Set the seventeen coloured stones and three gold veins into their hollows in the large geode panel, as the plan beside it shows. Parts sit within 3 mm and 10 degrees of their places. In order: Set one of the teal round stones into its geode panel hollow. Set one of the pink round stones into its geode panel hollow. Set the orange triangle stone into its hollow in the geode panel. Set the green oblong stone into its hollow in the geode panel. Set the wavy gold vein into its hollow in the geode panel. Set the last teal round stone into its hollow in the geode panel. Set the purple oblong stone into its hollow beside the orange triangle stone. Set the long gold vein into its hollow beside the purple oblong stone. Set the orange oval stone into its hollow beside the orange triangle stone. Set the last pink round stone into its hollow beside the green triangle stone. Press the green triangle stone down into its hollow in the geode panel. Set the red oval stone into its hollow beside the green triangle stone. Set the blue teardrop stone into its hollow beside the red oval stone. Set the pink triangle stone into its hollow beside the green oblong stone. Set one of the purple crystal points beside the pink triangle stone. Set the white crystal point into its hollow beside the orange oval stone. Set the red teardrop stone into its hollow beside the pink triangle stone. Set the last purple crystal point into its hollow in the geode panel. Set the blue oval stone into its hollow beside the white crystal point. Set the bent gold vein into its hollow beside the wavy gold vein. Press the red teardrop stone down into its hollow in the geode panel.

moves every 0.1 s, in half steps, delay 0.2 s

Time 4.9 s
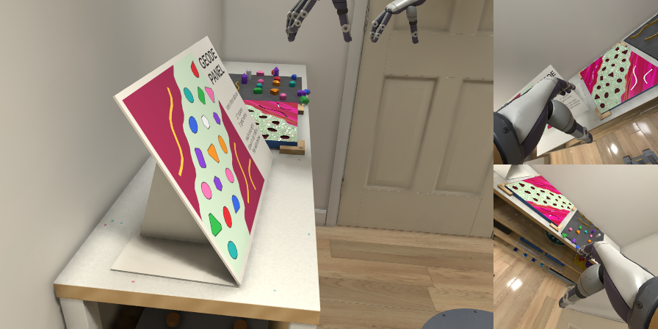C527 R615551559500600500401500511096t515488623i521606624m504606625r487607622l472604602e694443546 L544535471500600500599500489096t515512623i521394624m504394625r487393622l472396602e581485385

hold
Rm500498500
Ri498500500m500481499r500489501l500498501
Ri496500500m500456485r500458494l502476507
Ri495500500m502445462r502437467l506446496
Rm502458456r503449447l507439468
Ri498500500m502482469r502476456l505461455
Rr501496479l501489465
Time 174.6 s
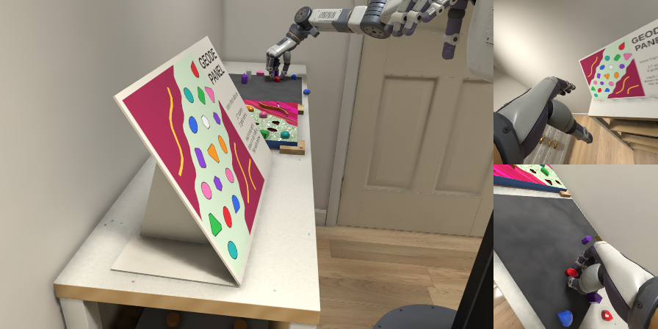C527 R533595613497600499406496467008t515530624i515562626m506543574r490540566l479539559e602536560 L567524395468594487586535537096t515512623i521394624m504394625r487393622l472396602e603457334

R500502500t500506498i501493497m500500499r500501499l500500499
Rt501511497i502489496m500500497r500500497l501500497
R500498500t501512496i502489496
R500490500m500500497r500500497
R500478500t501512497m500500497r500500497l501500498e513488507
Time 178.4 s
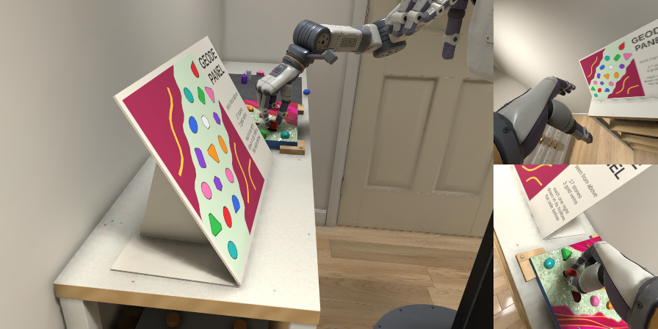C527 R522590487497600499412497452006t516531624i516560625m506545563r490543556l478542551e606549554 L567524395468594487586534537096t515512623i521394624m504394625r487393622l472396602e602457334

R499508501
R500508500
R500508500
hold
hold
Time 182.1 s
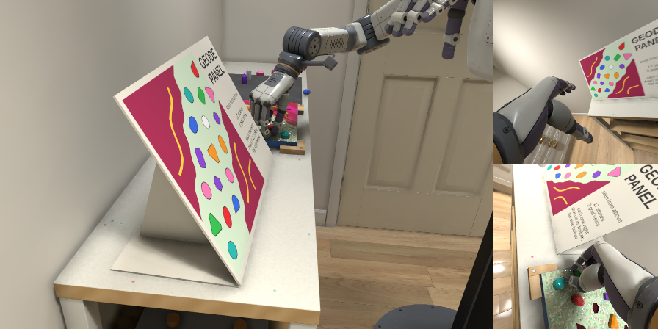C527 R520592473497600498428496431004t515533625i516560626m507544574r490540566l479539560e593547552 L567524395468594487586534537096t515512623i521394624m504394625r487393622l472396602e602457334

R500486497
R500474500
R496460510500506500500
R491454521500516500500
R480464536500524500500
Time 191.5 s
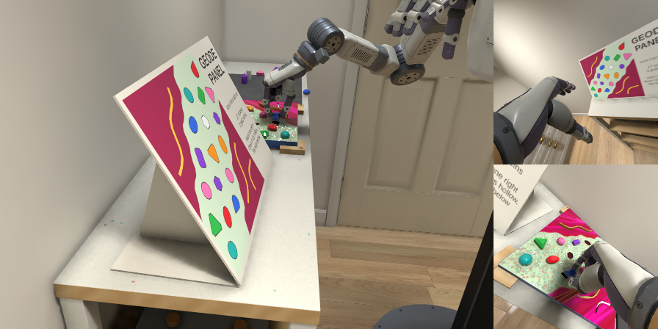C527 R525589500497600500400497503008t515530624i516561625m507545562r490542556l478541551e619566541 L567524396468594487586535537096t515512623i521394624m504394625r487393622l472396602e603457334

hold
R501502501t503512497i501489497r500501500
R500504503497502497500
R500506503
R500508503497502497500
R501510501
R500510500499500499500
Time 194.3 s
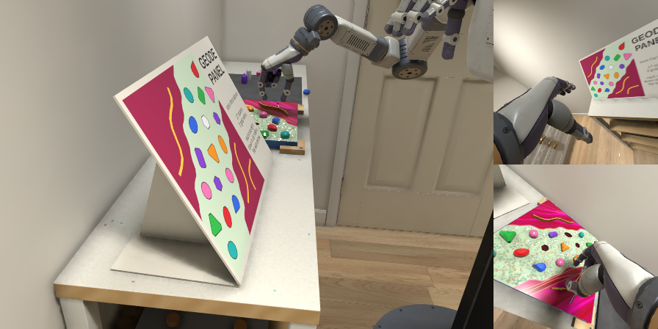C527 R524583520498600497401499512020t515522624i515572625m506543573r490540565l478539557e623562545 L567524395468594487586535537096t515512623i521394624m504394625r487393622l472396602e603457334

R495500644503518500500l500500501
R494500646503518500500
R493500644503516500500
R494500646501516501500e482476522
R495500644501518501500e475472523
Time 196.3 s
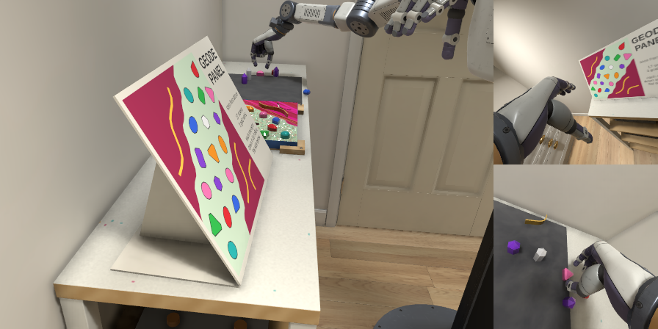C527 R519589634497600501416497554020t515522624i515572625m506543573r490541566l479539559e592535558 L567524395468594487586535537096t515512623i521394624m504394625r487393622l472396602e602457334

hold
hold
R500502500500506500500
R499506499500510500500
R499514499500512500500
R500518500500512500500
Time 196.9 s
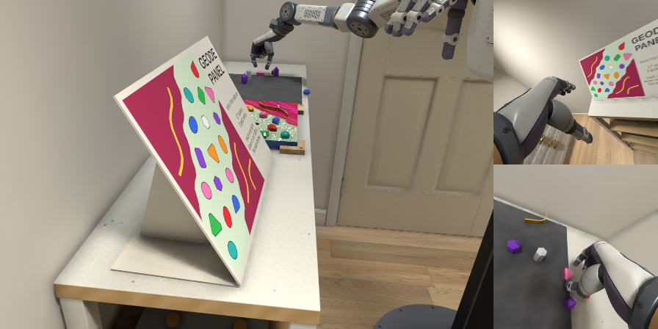C527 R519590634497600502416496555020t515522624i515572625m506543573r490541566l479539559e592535558 L567524395468594487586534537096t515512623i521394624m504394625r487393622l472396602e602457334

R500522500
R500522500500504500500
R500516500
R500510500t500505500i500495500
hold
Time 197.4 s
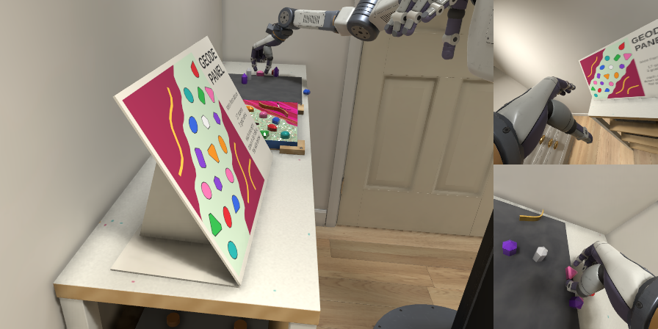C527 R519594634497600502421496561020t515522624i515572625m506543573r490541566l479539559e592537557 L567524395468594487586534537096t515512623i521394624m504394625r487393622l472396602e602457334

Rt500505500i500495500
Rt500504500i500495500
Rt500504500i500495500
Rt499500500i500499500
Rt500504499i500495499
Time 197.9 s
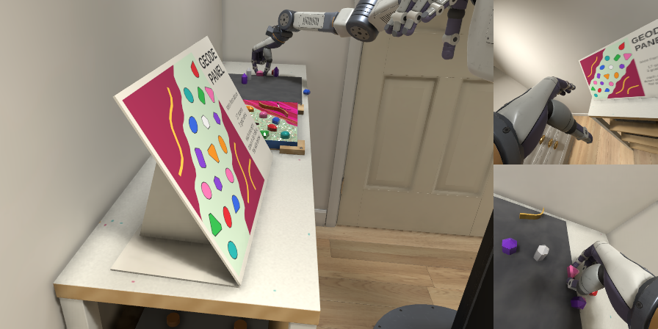C527 R519595634497600502421496561012t515527625i515566626m506543573r490541566l479539559e592538557 L567524395468594487586535537096t515512623i521394624m504394625r487393622l472396602e602457334

Rt501509497i501491497m500500498r500500497l501501498
Rt501512497i501488497m500500497
R500492500m500500497r500500497l501500497
R500482500t501512497i502488497m500500497r500500497l500500498
R500458500m500500497l500500498
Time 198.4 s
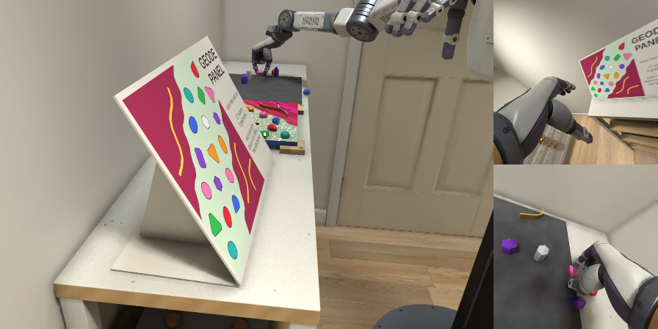C527 R519595634497600502421496561011t515528624i515564625m506543571r490541563l479540557e592538557 L567524395468594487586534537096t515512623i521394624m504394625r487393622l472396602e602457334

R500438494m500500497r500500497l500500498
R494434478
R487448455m500500497r500501497l501501498e541504509
R474470423499498499500
R466490393499496499500m500500497r500501497l500501498
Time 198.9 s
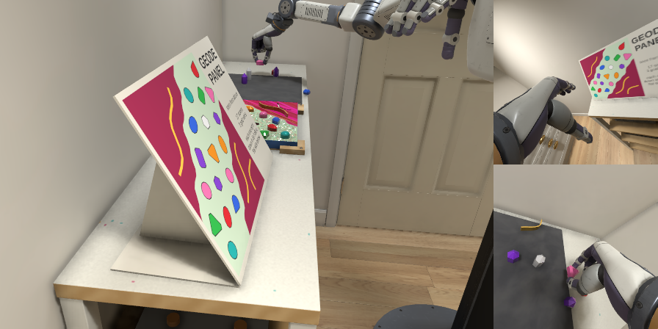C527 R518583631497600502421496561011t515528624i516564626m506543567r490540560l479539554e597536559 L567524395468594487586535537096t515512623i521394624m504394625r487393622l472396602e602457334

R458500372500494500500
R455500364500494500500
R454500363m500501499r499501499l500501499
R455500361497494500500e501516493
R454502360497494500500
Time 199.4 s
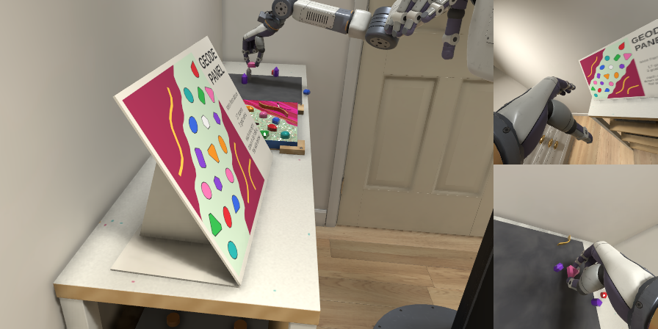C527 R509580603497600503419496558011t515528624i516564626m506543564r490541557l478541552e606543557 L567524395468594487586534537096t515512623i521394624m504394625r487393622l472396602e602457334

R454500360499494499500
R452498361500494500500
R455500361
R457502365497496500500e456494494
R460502374497496500500
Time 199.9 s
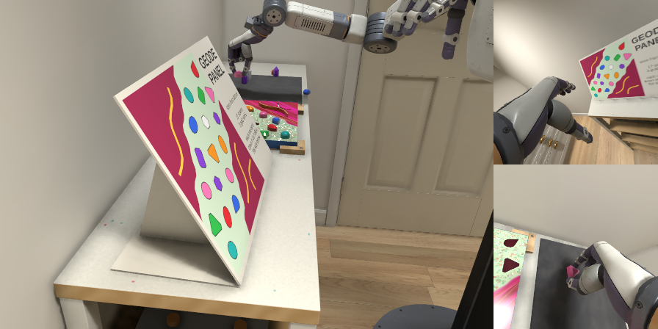C527 R498580568497600503416496555011t515528624i516564626m506544563r490542556l478542551e603546555 L567524395468594487586534537096t515512623i521394624m504394625r487393622l472396602e603457334

R468508400
R477520431500496500500
R488534464
R495542485
R500536497
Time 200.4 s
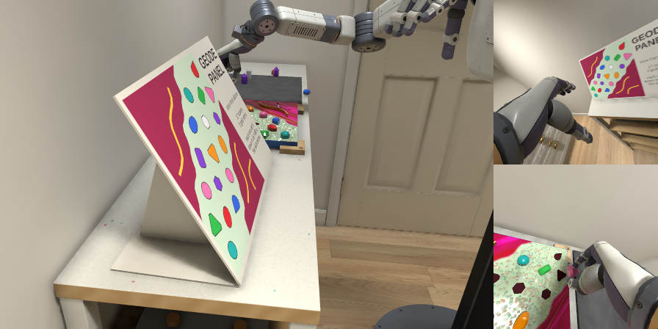C527 R490583543497600502415496552011t515528624i516564626m506544563r490542556l478542551e593546553 L567524395468594487586534537096t515512623i521394624m504394625r487393622l472396602e602457334

R500522500
R500510500
hold
hold
hold
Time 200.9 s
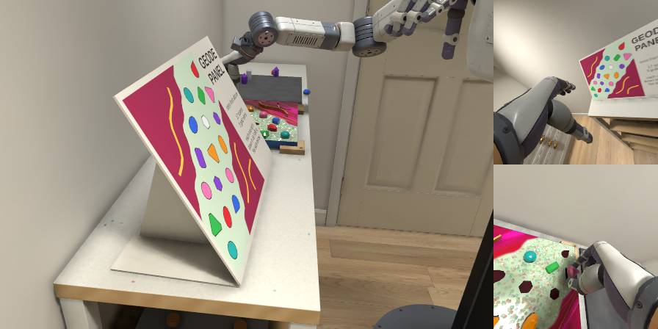C527 R490590542497600502415496552011t515528624i516564626m506544563r490542556l478542551e593549551 L567524395468594487586534537096t515512623i521394624m504394625r487393622l472396602e603457334

hold
R501502501499504501500
R501504501497506503500
R500510500499506501500
R500512500
R500512500
R500508500
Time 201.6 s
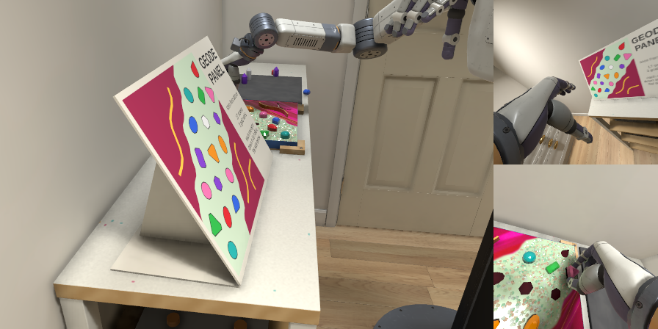C527 R490590542496600501416496555011t515528624i516564626m506544563r490542556l478542551e593550550 L567524395468594487586534537096t515512623i521394624m504394625r487393622l472396602e603457334

hold
Rt502512497m500501499r500501499
hold
hold
Rt501506499i500494499
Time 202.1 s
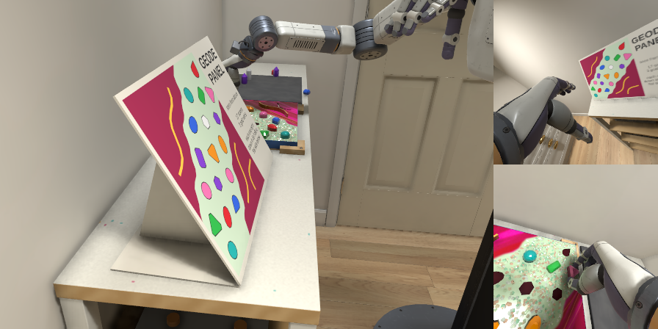C527 R490592542496600501417496555011t515528624i516564626m506545563r490543556l478542551e593551550 L567524395468594487586535537096t515512623i521394624m504394625r487393622l472396602e603457334

Rt499500500i500499500m500499501r500499500
Rt499498500i500502500
R500498500t500496500i501504500
R500490500t500494500i500507500m500500502r500499502l500499501
R501478501m500500506r500499503l500500503
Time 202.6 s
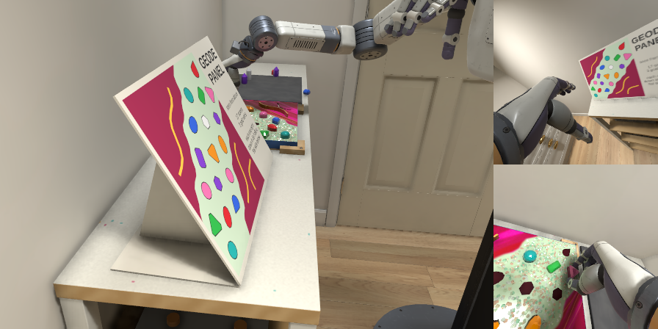C527 R490592542496600501417496555014t515527624i516566626m506544563r490542556l478542551e593551550 L567524395468594487586535537096t515512623i521394624m504394625r487393622l472396602e603457334

R503462506t500498500i499503499r500499507l500499503
R503454517500502500500t500502500i499497499m500499509r500499509l501498507
R508464546500508500500t500507499i500492498m500499505r500500506l501498505e509478517
R516482582500512500500t500503500i500496500m500500504r500500503l501499504
R524496617500516500500t500504500i500498500
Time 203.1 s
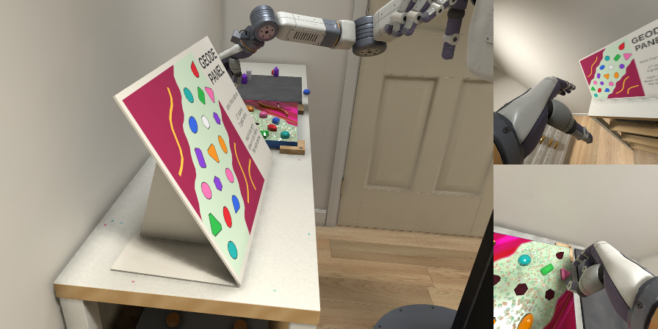C527 R491586544496600501417496555020t515522624i515571625m506544570r490540563l478540555e593548551 L567524395468594487586534537096t515512623i521394624m504394625r487393622l472396602e603457334

R531500639500520500500t500498501i500503501
R532500649501522499500t500504499i500497499
R534500650501522499500t500499500i499500500
R532500646501522499500
R531502639501522499500i500501501e497478511
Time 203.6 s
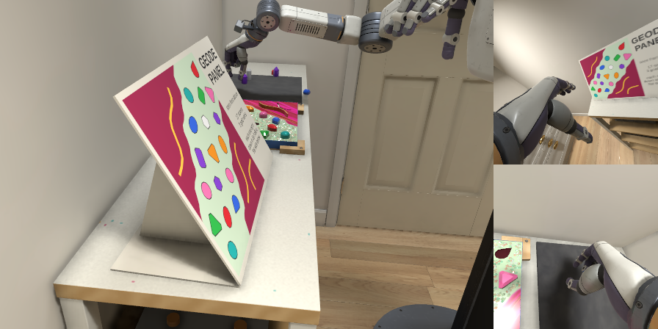C527 R496583572497600501426496567014t515526624i515568625m507544574r490540566l479539559e599546554 L567524396468594487586535537096t515512623i521394624m504394625r487393622l472396602e603457334

R524502614501518499500
R518504583503512500500
R510506545503506500500
R502506518
hold
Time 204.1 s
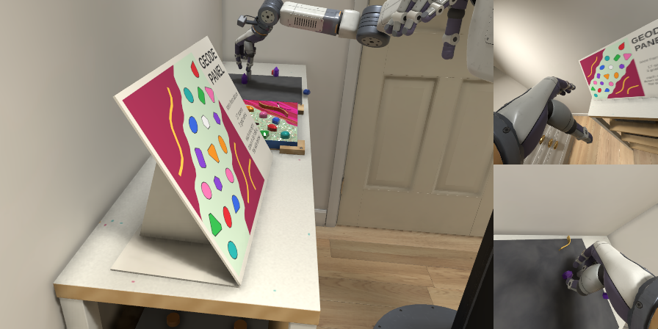C527 R503584604498600502437497578015t515526624i515568626m507544574r490540566l479539559e599542556 L567524396468594487586535537096t515512623i521394624m504394625r487393622l472396602e603457334

hold
hold
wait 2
R500502500500496500500
R500504500500490500500
R501508501500478500500
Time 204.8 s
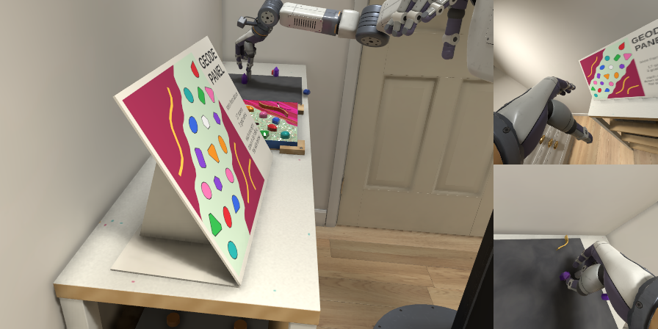C527 R503585605498600503437497578015t515526624i515568626m507544574r490540566l479539559e598542556 L567524395468594487586535537096t515512623i521394624m504394625r487393622l472396602e603457334

R501514501499464501500
R501520501499456501500
R501524501500456500500
R501526501500468500500
R500528503500482500500
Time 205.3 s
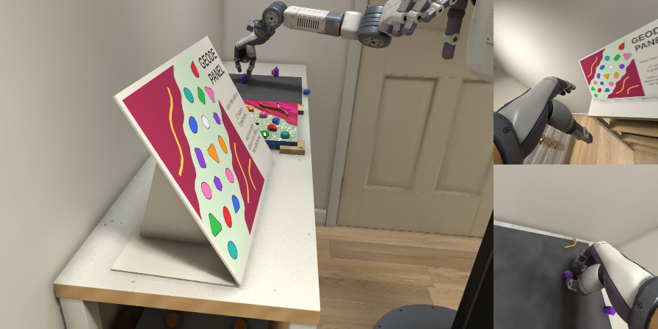C527 R503587605497600502422497562015t515526624i515568626m507544574r490540566l479539559e600543557 L567524395468594487586535537096t515512623i521394624m504394625r487393622l472396602e603457334

R500524500500492500500
R500518500
R500510500
R500506500t500505500i500494500
hold
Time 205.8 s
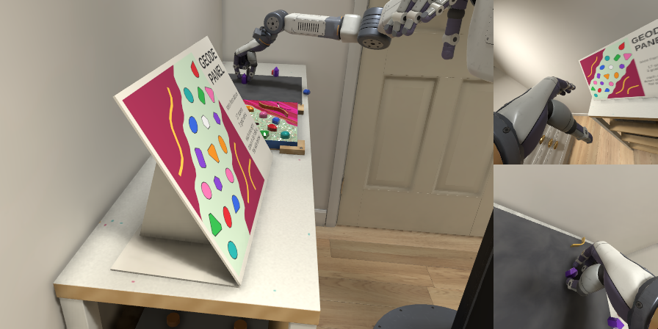C527 R504593605497600502413497549015t515526624i515568626m507544574r490540566l479539559e599544556 L567524395468594487586534537096t515512623i521394624m504394625r487393622l472396602e603457334

Rt500505500i500493500
Rt500504500i501493500
Rt500504500i501495500
Rt500503499i501495498
Rt500507498i501492497m500500498r500500498l500500499
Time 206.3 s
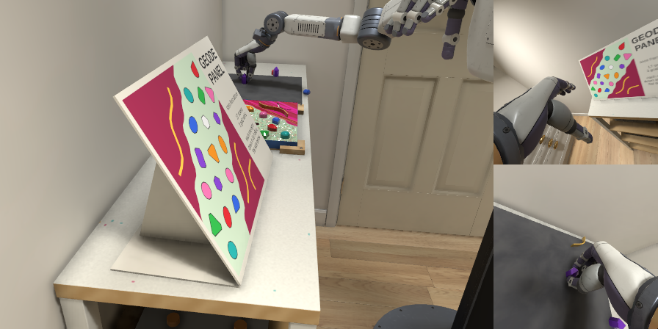C527 R504594605497600502413497549007t515531625i515561626m507544574r490540566l479539559e599544556 L567524395468594487586534537096t515512623i521394624m504394625r487393622l472396602e603457334

Rt501511496i502488495m500500497r500500497l500500497
R500498500t501512496m500500497l501500497
R500492500t501513496i502488496m500500497r500500497
R500482500m500500497r500500497l501501498
R500466497t501512497m500500497l500500498
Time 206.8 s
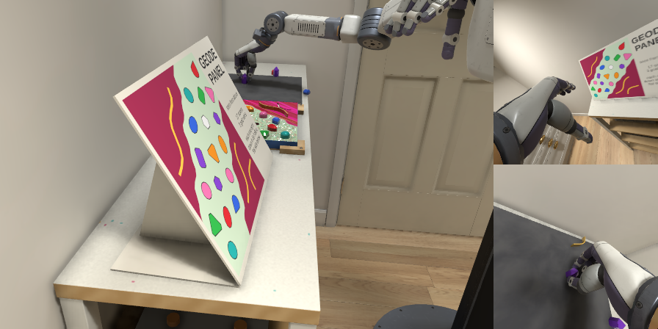C527 R504594605497600502413497549006t515531624i516559625m507544571r490540563l479539556e599544556 L567524395468594487586534537096t515512623i521394624m504394625r487393622l472396602e603457334

R498456490m500500497r500500497l500500498
R496462466500502500500t502512497m500500497l500500498
R496480438500506500500e524506501
R493494405500508500500m500500497r500501498l500501498
R491498381500510500500
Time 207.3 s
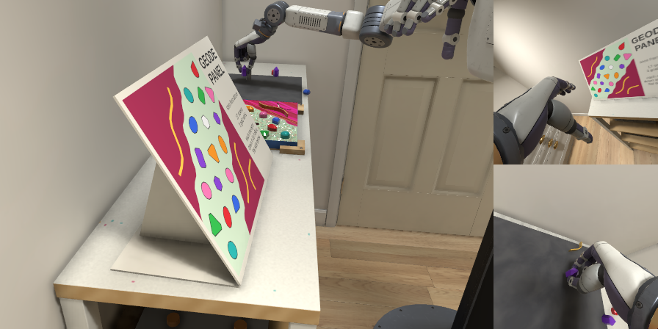C527 R503586601497600502413497550006t515531624i516559625m507544567r490540559l479540553e601542557 L567524396468594487586535537096t515512623i521394624m504394625r487393622l472396602e603457334

R489500366500512500500
R489500360497512500500m500501498r500501499l500501499
R491500359497512500500
R491500362499512499500e478514488
R489500360500512500500r499501499e467508488
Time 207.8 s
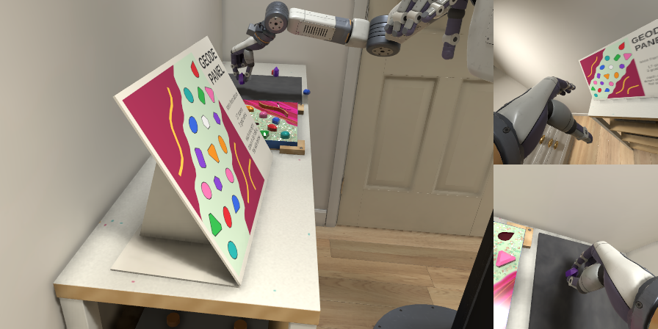C527 R501585570497600502418496558006t516531624i516559625m507545563r490541557l478541551e606548554 L567524395468594487586534537096t515512623i521394624m504394625r487393622l472396602e603457334

R488500365500510500500
R490500383499510499500
R493502408499508499500
R496508444
R498516470
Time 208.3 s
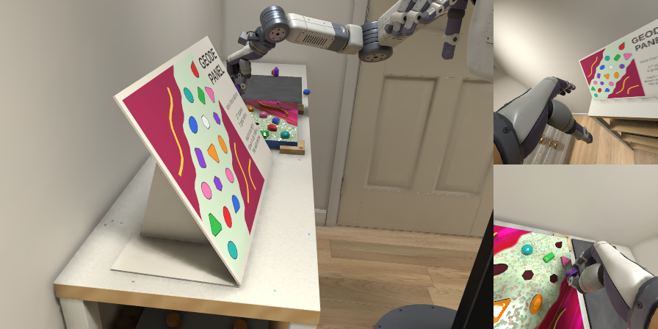C527 R499585538497600503425496565006t516531624i516559625m507545563r490542556l478541551e598552550 L567524395468594487586535537096t515512623i521394624m504394625r487393622l472396602e602457334

R500516492
R499512499
R500506500
R500502500
hold
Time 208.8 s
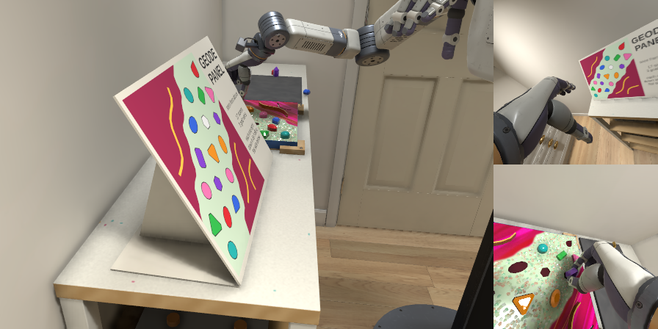C527 R499588533497600502425496566006t516531624i516559625m507545563r490542556l478541551e595554548 L567524396468594487586535537096t515512623i521394624m504394625r487393622l472396602e602457334

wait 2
R500500500499500499500
R500502503
R500506503497502497500
R500510503
R500510500
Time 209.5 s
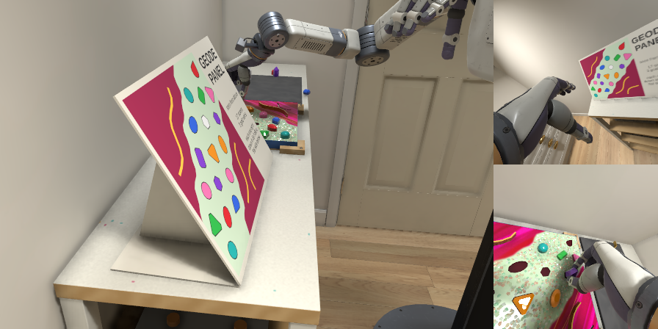C527 R499589533498600502425497566006t516531624i516559625m507545563r490542556l478541551e595554548 L567524395468594487586534537096t515512623i521394624m504394625r487393622l472396602e602457334

R500510500
R500508500
Rt502513497i501489497r500501499
R500502500
hold
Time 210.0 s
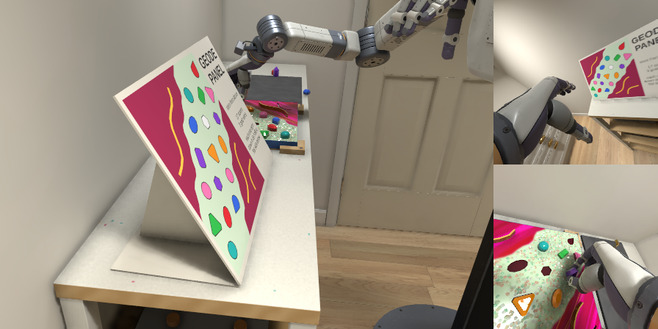C527 R499591533499600501426499567006t516531624i516559625m507545563r490542556l478541551e595555547 L567524395468594487586534537096t515512623i521394624m504394625r487393622l472396602e602457334

hold
hold
Rt501506498i501493498
Rt500499500i500499500
Rt500498500i500502500
R500498500t500496500i500504500
